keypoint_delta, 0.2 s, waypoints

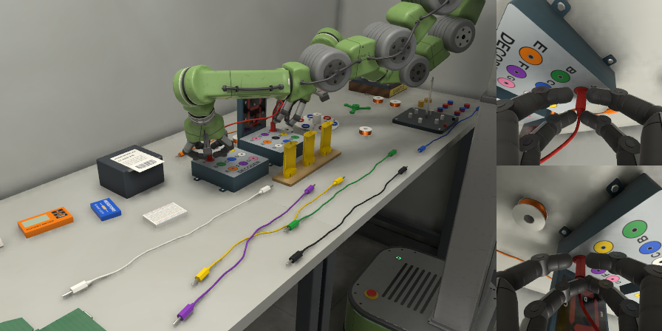R 96 488 1317, -47 88 0, 9 5 -100, 12, tips 18 -14 131, 18 14 130, -18 11 145, -18 1 140. L -97 487 1088, 5 84 54, -99 11 -8, 12, tips 18 14 131, 18 -14 130, -18 -10 145, -18 9 144. Base. Camera 560, 0 43 90, 100 0 0

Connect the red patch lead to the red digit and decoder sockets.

R498500501501500500501500500t500500499i500500500m500487494r500507496 L499502502497502499506501499t500500499i500500500m500494502r500515505 B500500500
